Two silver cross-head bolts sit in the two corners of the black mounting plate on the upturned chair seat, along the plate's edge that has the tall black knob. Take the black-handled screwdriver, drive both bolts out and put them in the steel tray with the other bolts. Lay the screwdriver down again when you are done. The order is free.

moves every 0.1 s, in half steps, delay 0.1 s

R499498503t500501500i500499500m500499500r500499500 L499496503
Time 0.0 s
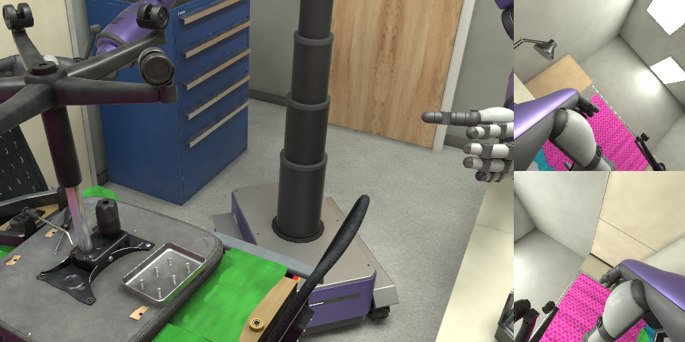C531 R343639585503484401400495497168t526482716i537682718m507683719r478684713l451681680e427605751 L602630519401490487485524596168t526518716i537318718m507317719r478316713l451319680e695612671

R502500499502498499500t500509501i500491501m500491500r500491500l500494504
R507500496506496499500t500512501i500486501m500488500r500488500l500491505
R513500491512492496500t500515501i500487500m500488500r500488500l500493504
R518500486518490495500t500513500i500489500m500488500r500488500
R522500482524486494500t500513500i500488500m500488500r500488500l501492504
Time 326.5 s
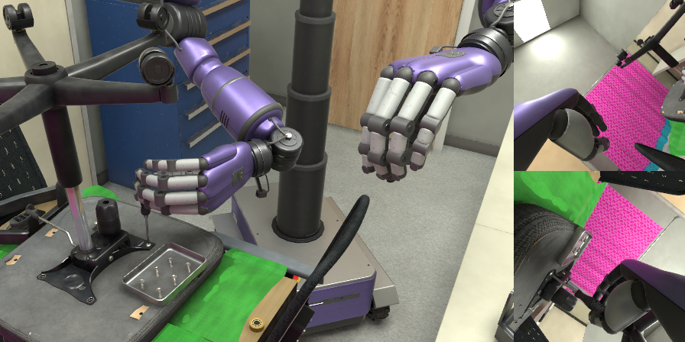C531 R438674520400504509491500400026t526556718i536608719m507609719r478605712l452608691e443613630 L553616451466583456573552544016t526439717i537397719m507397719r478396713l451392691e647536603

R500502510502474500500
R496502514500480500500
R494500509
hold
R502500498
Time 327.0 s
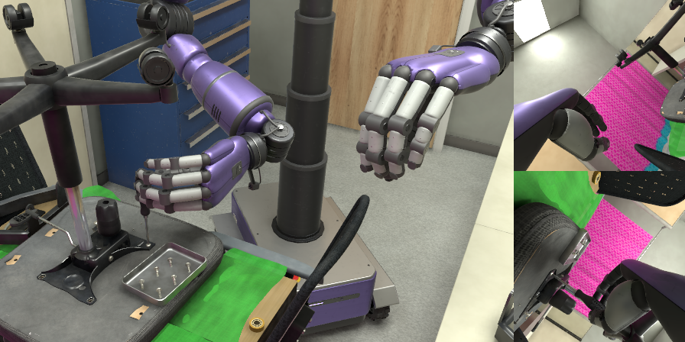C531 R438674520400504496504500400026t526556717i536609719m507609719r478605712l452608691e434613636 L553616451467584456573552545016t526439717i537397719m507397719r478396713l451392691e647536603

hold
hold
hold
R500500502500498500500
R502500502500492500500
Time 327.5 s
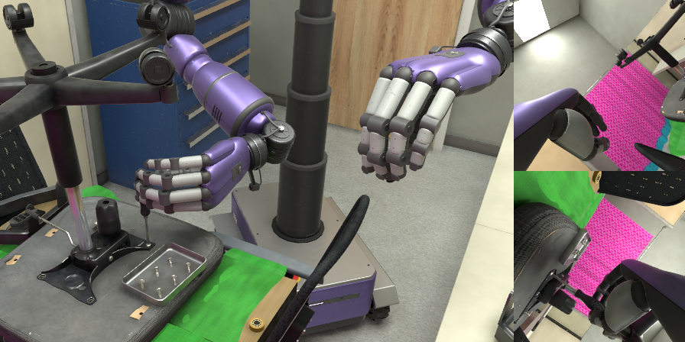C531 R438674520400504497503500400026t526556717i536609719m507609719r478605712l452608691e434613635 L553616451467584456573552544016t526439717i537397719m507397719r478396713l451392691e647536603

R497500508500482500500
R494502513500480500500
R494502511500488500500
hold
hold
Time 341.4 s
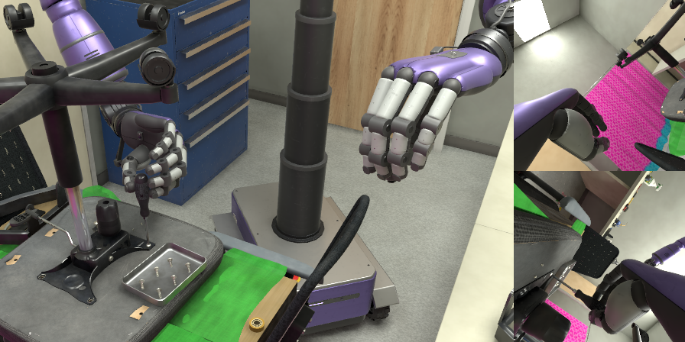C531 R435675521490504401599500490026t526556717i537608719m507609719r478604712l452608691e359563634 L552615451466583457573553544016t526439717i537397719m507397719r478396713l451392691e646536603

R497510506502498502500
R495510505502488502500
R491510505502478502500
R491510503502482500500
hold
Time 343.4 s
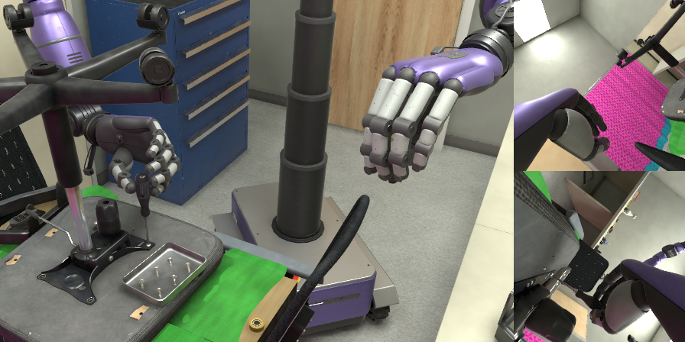C531 R434675522518503402598500518026t524559716i536611720m506612720r478604712l452608691e358558627 L552615451466583457573553544016t526439717i537397719m507397719r478396713l451392691e646536603

hold
hold
hold
R495510503502490502500
R493510505502482502500
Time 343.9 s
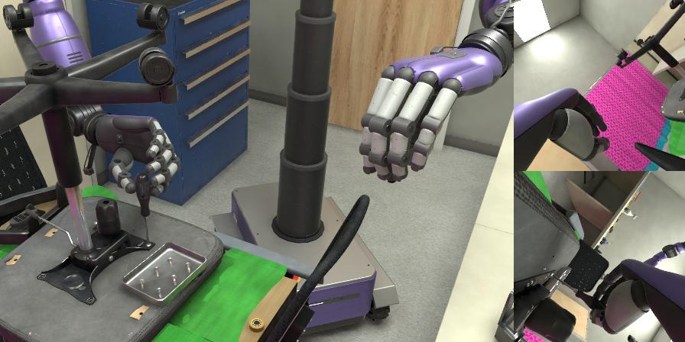C531 R434675522519503402598500519026t524559716i536611720m506612720r478604712l452608691e358558626 L552615451466583457573553544016t526439717i537397719m507397719r478396713l451392691e646536603

R491512503502484502500
hold
hold
hold
R497510506502490502500
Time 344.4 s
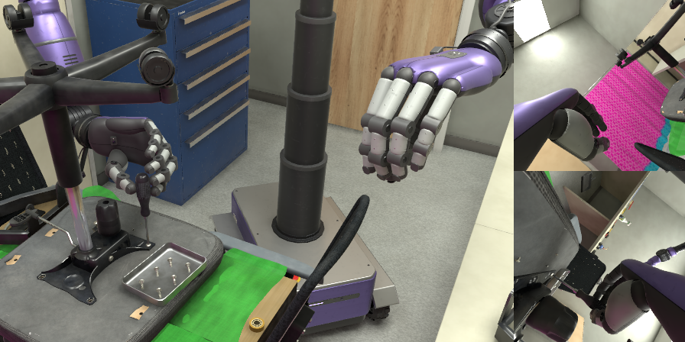C531 R434675522525503403597500525026t524560716i536612720m506612721r478604712l452608691e358558625 L552615451466583456573553544016t526439717i537397719m507397719r478396713l451392691e647536603

R495510505502484502500
R493512503502486502500
hold
hold
hold
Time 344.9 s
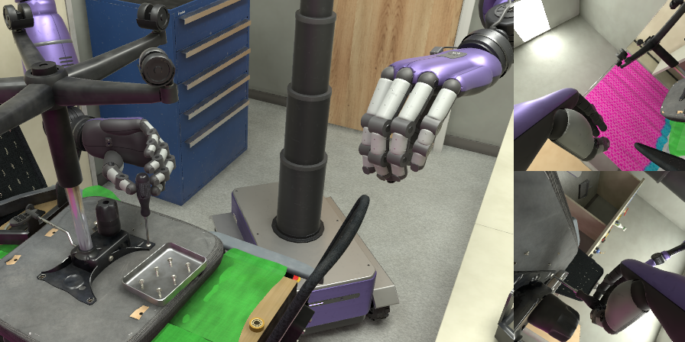C531 R433675522532503405595500532026t523560716i536612720m506613721r478604712l452608691e359558623 L552615451466583456573553544016t526439717i537397719m507397719r478396713l451392691e646536603

hold
R497510504502490502500
R495510503502484502500
R493508503502486502500
hold
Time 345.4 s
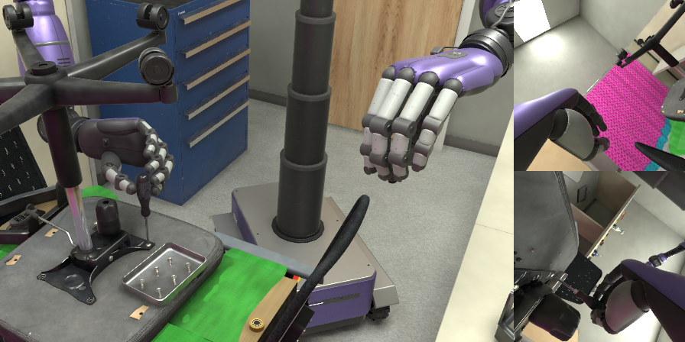C531 R433675522539504408592500539026t522561716i536612720m506613721r478604712l452608691e360558621 L553616451466583456573553544016t526439717i537397719m507397719r478396713l451392691e647536603

hold
hold
R503508507500510502500
R507506505500522502500t508523493i500481494m501488495
R511504510502526502500
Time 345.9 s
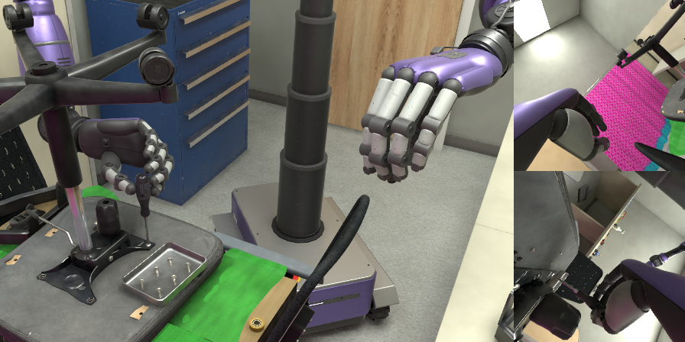C531 R434675521531504405595501531026t522560716i536612720m506612721r478604712l452608691e359558623 L552616451466583457573553544016t526439717i537397719m507397719r478396713l451392691e646536603

R509502509502526500500
R507502509500522500500
R507502507500516500500
hold
R501502504500500500500t508525492
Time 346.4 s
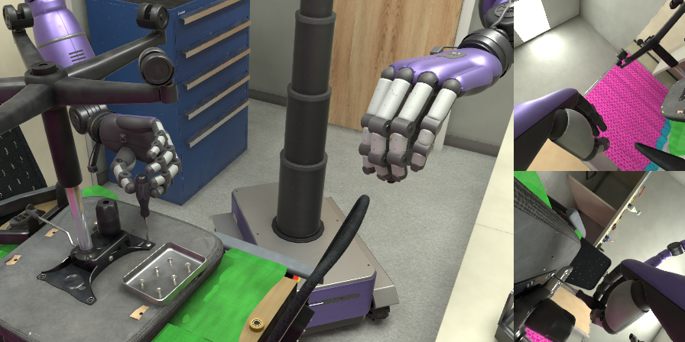C531 R434675522512505401599501512026t523559716i536611720m507611720r478604712l452608691e357558628 L552615451466583457573553544016t526439717i537397719m507397719r478396713l451392691e646536603

hold
hold
Li500499500
Lt499508502i499488503m500505496r500501499
Lt499532505i497462506m501523474r502518486l503508497
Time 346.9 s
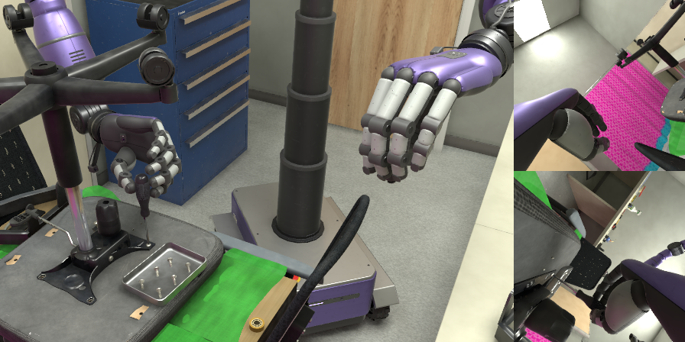C531 R434675522512504401599501513026t524559716i537611720m507611720r478604712l452608691e357558628 L552615451466583457573553544018t526441718i537394720m507398718r478396713l451392691e647536603

Lt500552504i494438502m503531441r504538452l511532476
Lt501566497i492438495m503520424r505534421l514542444
Lt501548494i492460492m502501442r502512425l509530429
Lt500528495m500495472r500493460l502508446
Li498495498r500496489l500498473
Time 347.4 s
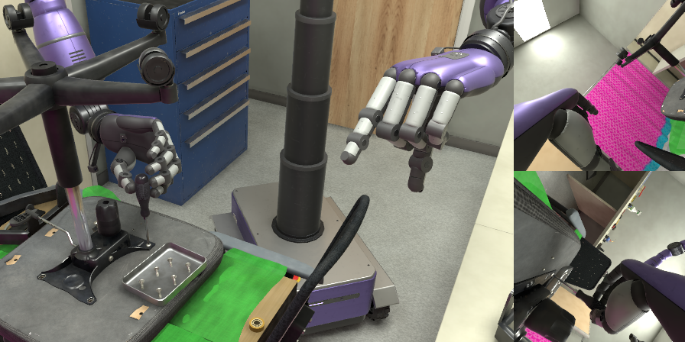C531 R434675522513504401599501513026t524559716i537611720m507611720r478604712l452608691e357558628 L553616451466583456573553544118t526516717i527319718m511424632r483430621l464436617e647536603

Lm500500498r500500496l500498493
Lt500492501i500503501r500501495l499498494
R503504505 Lt500482502i500510501
Li500513501
Lt500488500i500512500
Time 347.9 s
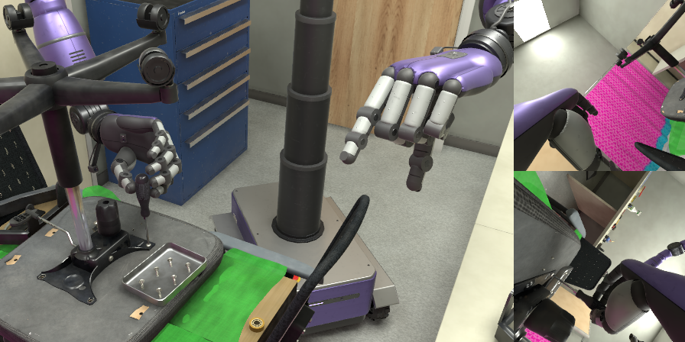C531 R434675522513504401599501513026t523559716i537611720m507611720r478604712l452608691e357558628 L553615451466583456573553544099t526503718i526331720m511424630r483430616l462432605e647536603

Lt500489500i500511500
Lt500489500i500511500
Lt500488500i500512500
Lt500490500i500511500
Lt500490500i500511500
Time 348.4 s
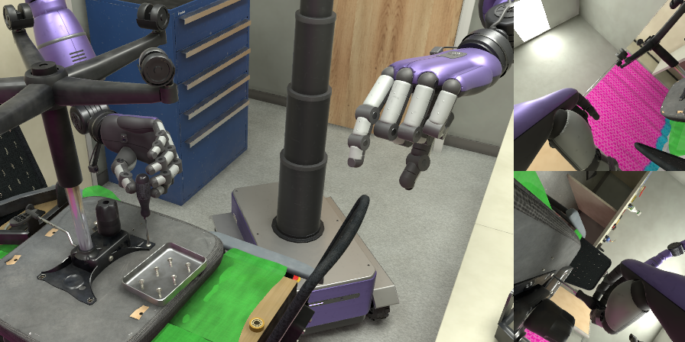C531 R434675522513504401599501513026t523559716i537611720m507611720r478604712l452608691e357558628 L552616451466583457573553544074t526486718i527349720m511424630r483430616l462432605e647536603

L501492504t500491500i500511500
L503492505t500491500i500511500
Rt509526492 L503492505t500491500i500512500
L501492506t500491500i500512500
Lt500491500i500512500
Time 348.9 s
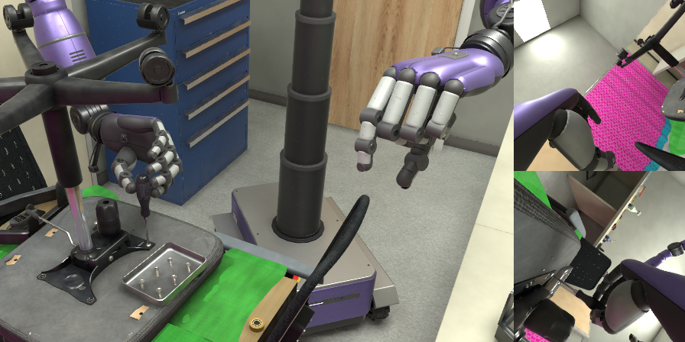C531 R434675522513504401599501513026t523559716i537611720m507611720r478604712l452608691e357558628 L554616451466583457573553544050t526472718i527367720m511424630r483430616l462432605e646536603

Lt500491500i500513500
Lt500490500i499513500
Lt500490500i499506500
Lt500489500i499506500
Lt500497499i500506499r500500499l501500499
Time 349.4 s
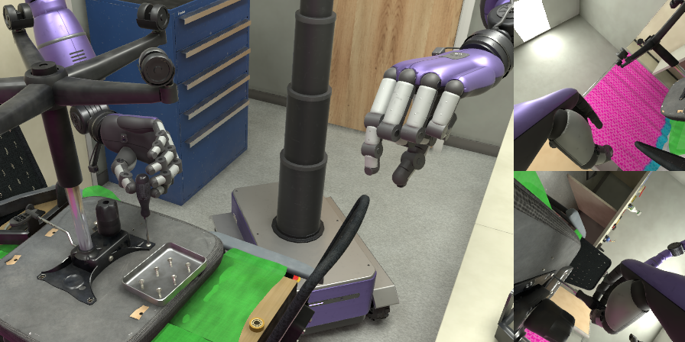C531 R434675522513504401599501513026t523559716i537611720m507611720r478604712l452608691e357558628 L553616451466583456573553544028t526457718i526381720m511424630r483430616l462432605e646536603

L499490506t501489498i502516497m500500496r500499496l501499496
Re504514490 Lt500497499i501504499m499500500r500499500l501500499e444512493
Re500514490 Lt501489498i502508498m499500497r500499497l501499498e453516490
Re498516489 Lt500503501i500493501m499500503r500500502l500500502e455518491
Re495514491 L500490502t500500501i500499500m499500501r500500501l500500501e457518491
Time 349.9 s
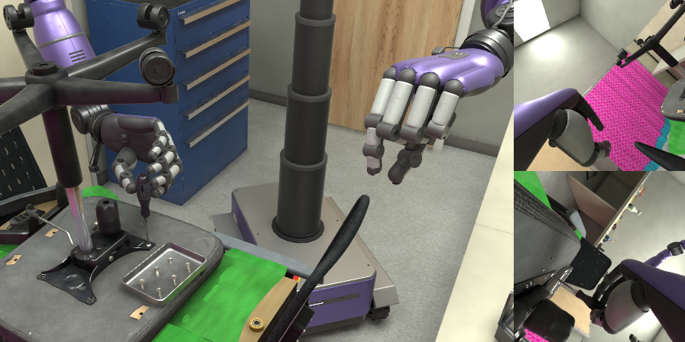C531 R434675521512505401599501512026t523559716i537611720m507611720r478604712l452608691e355558628 L553616451466583456573553544013t527447716i529392718m510424627r483429613l463431603e649538603

Re495518491 Lt500495499i501505499m499500497r500500497l500500497e459520489
Re493518491 Lt500501501i500496501m499500501r500500501l501500501e463524490
R499502504e493518491 Lm499500502e465526488
Rt510526491e491520492 Lm499500503e465526488
Re491520492 Li500497500m498500501e467528489
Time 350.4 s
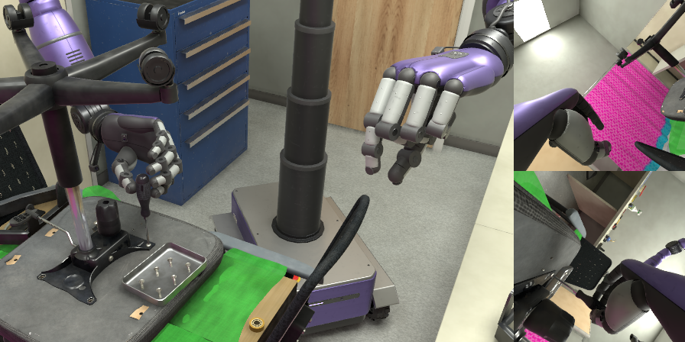C531 R435675522512505401599502512026t523559716i537611720m507611720r478604712l452608691e351559627 L553616451466583456573553544019t527450718i529386719m509424630r483429616l463432604e654540601

Re493520491 L500492502i501499500m498500500e469530489
Re493522491 Lm498500500e467530489
Re495522491 Le467532491
R499504504e497522491 L497494504m498500500e467532491
Re497522493 L500496502i500499500e467532491
